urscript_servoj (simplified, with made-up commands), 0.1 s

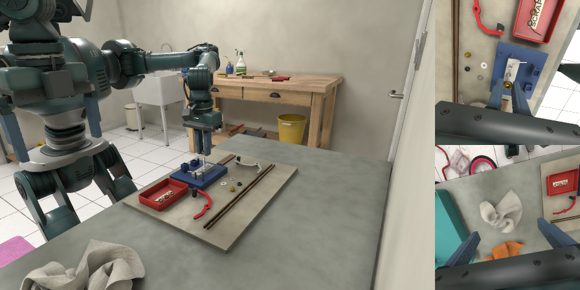R joints 116 48 -101 93 -72 97 -135, 476 -250 266, 0 0 -100, 0 100 0, 110. L joints 94 34 -99 96 -87 83 -28, 475 131 108, 0 0 -100, -100 1 0, 17. Torso joints 383. Base. Camera 922 -445 413, -53 77 -37, 83 56 -3
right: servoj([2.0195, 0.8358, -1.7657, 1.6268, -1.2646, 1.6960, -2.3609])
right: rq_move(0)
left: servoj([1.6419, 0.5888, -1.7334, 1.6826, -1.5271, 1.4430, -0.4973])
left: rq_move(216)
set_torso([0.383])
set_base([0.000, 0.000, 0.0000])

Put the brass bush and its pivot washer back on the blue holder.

left: servoj([1.6300, 0.5922, -1.7396, 1.6885, -1.5345, 1.4359, -0.4941])
left: rq_move(234)
set_base([0.000, 0.000, 0.0001])
